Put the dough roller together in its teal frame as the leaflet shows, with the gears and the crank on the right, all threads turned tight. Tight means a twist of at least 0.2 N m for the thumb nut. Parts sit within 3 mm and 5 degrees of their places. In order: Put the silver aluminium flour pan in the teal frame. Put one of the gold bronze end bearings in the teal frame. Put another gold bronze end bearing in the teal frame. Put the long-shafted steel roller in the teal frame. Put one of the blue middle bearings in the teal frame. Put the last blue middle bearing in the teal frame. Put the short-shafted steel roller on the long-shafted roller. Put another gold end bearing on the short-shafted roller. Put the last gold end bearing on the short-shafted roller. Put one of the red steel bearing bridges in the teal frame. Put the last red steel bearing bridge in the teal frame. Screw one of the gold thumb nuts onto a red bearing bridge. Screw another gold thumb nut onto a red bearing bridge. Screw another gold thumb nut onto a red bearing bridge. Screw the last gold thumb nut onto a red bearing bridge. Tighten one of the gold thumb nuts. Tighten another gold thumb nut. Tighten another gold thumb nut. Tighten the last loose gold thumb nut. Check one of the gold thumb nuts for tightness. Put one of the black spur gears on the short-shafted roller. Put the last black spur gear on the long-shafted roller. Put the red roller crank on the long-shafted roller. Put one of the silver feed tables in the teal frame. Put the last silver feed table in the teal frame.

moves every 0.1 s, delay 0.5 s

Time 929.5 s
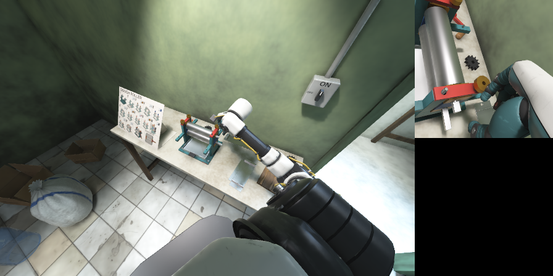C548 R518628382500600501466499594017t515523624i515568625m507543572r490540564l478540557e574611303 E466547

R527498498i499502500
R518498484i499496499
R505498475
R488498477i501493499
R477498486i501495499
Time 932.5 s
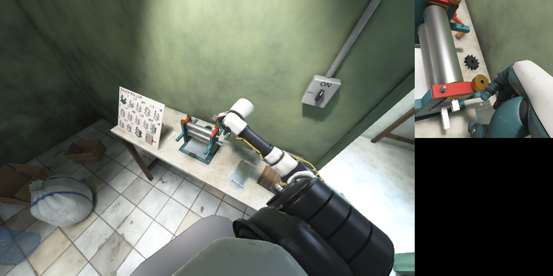C548 R520628383500600501466499594019t515523624i514571626m506544574r490540566l478539560e578609303 E466547

R476500499i500504501
R475500509i500506501
R486500518i499507501
R502500522i499507501
R515499516
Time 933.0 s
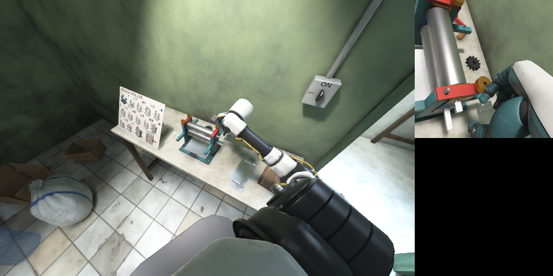C548 R519629382500600500466500594017t515523624i515566625m506544574r490540566l478539560e577609302 E466547

R525498505
R522498491i499499499
R512497479i499497499
R496497477i500496499
R481498482i501495500
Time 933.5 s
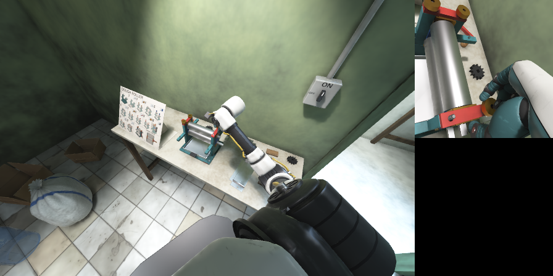C548 R515629388500600499465501593020t515523624i516572626m506544574r490540566l478539560e563617305 E466547

R472499493i501494500
R471500506i501499500
R483501518i500503501
R501500524i500505501
R516499518
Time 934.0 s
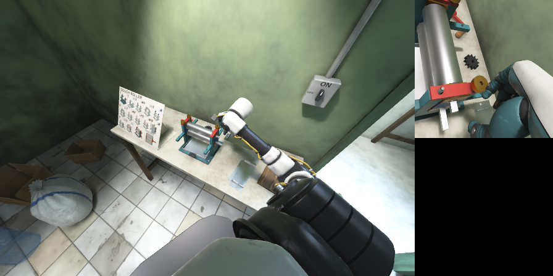C548 R520629383501600500466500594020t515523624i514573625m506544574r490540566l478539560e575610303 E466547

R526498505i499503500
R523499490
R512498478i499497499
R495497476i500497499
R480498481i500496500
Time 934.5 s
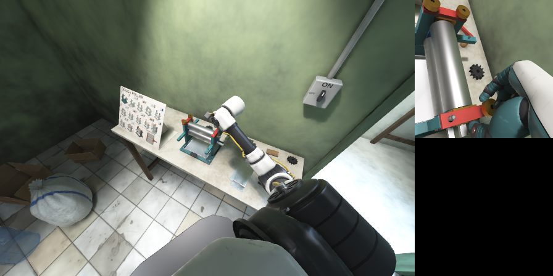C548 R515629389500600499465501594018t515523624i516569626m506544574r490540566l478539560e563617305 E466547

R473499495
R474500512
R492500522i500504501
R518500522i500506501
R527499524i499507501
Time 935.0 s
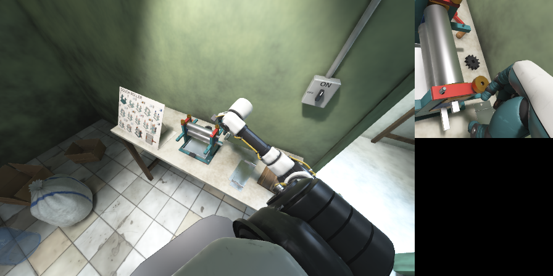C548 R519629383501600500465500594019t515523624i514570625m506544574r490540566l478539560e575610303 E466547

R519499531
R492498522
R468498503i500498499
R468498483i500497499
R484497470
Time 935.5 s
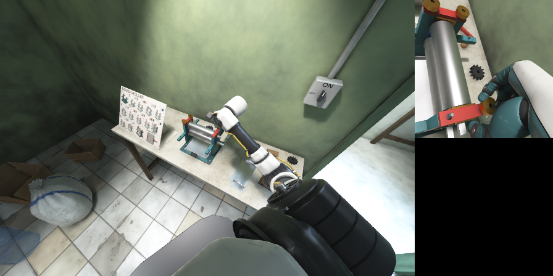C548 R517629389500600500464500593021t515523624i518575626m506544574r490540566l478539560e567615305 E466547

R509498476t508509500i500499500
R530499494t502503500
R529499514t500501500
R514500527
R488498522t499499500i499495500
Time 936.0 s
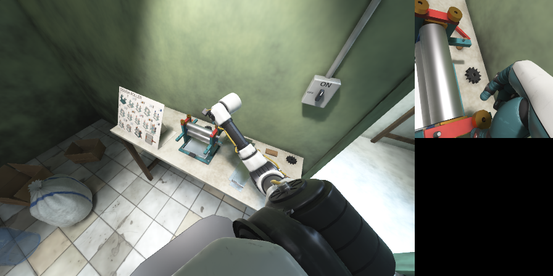C548 R510629392500600500465501594023t512519625i515571625m506544574r490540566l478539560e554617308 E466547

R467497504i500498500
R469497484i500499500
R485497470
R510498476t509509500
R530499494t502503500
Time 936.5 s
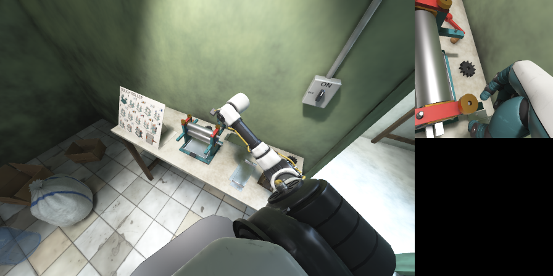C548 R518629395500600499465501594019t515524625i515571625m506544574r490540566l478539560e565612308 E466547

R529499514t500501500
R513500527i499494499
R493498519
R483498498
R486498485
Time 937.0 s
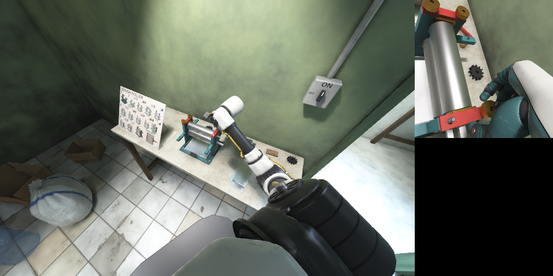C548 R514629388500600500465500594020t516523625i516572626m506544574r490540566l478539560e561617306 E466547

R492497487
R498498495
hold
hold
hold
